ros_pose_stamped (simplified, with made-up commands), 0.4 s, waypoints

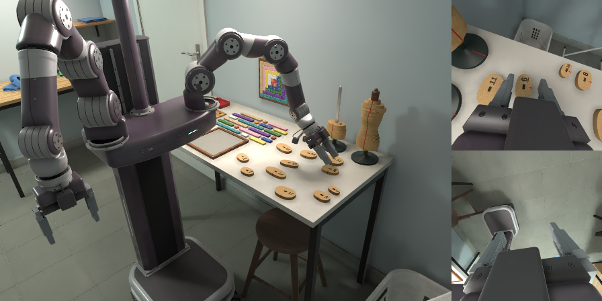R 307 -400 1005, 0 0 -100, 0 -100 0, 94. L 421 528 826, 66 10 -74, 14 -99 0, 53. Base. Camera 1003 -499 1514, -67 56 -49, 67 74 -6
right_pose: {position: {x: 0.3072, y: -0.4003, z: 1.0055}, orientation: {x: -1.000, y: 0.000, z: 0.001, w: 0.000}}
right_gripper: {position: 0.0940}
left_pose: {position: {x: 0.4212, y: 0.5279, z: 0.8265}, orientation: {x: -0.930, y: -0.067, z: -0.359, w: 0.027}}
left_gripper: {position: 0.0530}
base: {forward: 0.0000, left: 0.0000, turn_left: 0.000}

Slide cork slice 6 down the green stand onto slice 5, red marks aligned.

right_pose: {position: {x: 0.3073, y: -0.4001, z: 1.0055}, orientation: {x: -1.000, y: 0.000, z: 0.000, w: 0.000}}
left_pose: {position: {x: 0.4237, y: 0.5289, z: 0.7803}, orientation: {x: -0.931, y: -0.063, z: -0.359, w: 0.025}}
base: {forward: 0.0002, left: 0.0000, turn_left: 0.000}
